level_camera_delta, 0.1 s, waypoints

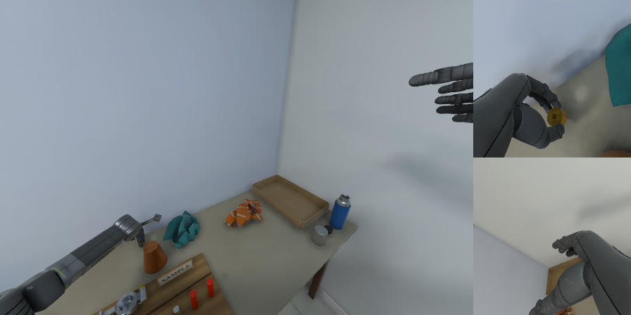R 305 -1 263, -43 21 88, 90 15 41, 96, tips 15 -12 123, 21 106 124, 4 106 125, -13 107 122, -28 104 102. L -446 657 516, -1 100 1, 57 1 -82, 22, tips 14 -26 124, 24 -63 126, 6 -64 125, -9 -40 59, -21 -40 53. Base. Camera 693, 0 40 91, 100 0 0

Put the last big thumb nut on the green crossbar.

R500500500500500500500t500500500 L508429485499500499486t501488497i499507498m500505498r499499498l500499498 B500500500
